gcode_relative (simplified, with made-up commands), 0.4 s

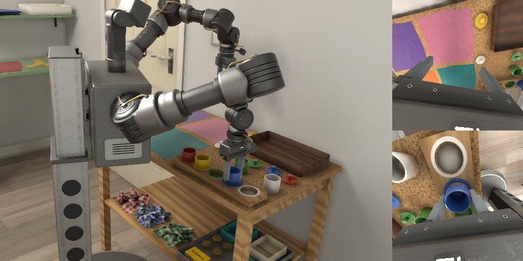R 407 -229 59, 0 0 -100, -92 -40 0, 55. L 553 261 244, 0 0 -100, 0 -100 0, 110. Base. Camera -124 -1337 687, 31 88 -36, 95 -31 6

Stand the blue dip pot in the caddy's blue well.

T1 G91 G1 X0.0 Y1.0 Z-10.8 A0.0 B0.0 C0.0 S51.1
